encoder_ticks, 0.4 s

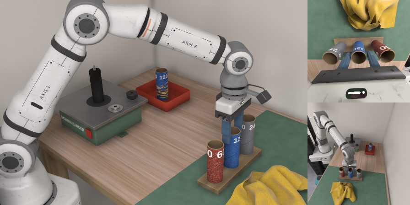R joints 57 30 87 0 64 45, 378 -483 120, 0 1 -100, -98 21 0, 52. Torso joints 378. Camera -553 -755 773, 76 42 -50, 45 -89 -6
2693,2388,3036,2049,2772,2563,52,378

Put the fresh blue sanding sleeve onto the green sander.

2693,2393,3046,2048,2756,2563,52,378
